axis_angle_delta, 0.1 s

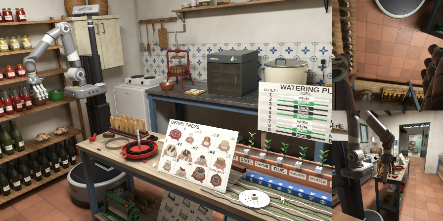R 410 -49 296, -1 0 -100, -17 99 0, 152, tips 0 -92 176, 30 90 178, 0 90 178, -30 90 178. Base. Camera 1253 2289 799, -67 -68 -30, -69 72 -8

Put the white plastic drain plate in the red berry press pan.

position: 0.0 0.0 0.0; rotation: 0.31 -0.94 -0.12 0.1; thumb: 0.0 0.0 0.0; index: 0.0 0.0 0.0; middle: 0.0 0.0 0.0; ring: 0.0 0.0 0.0
base: 1.7 0.0 1.7
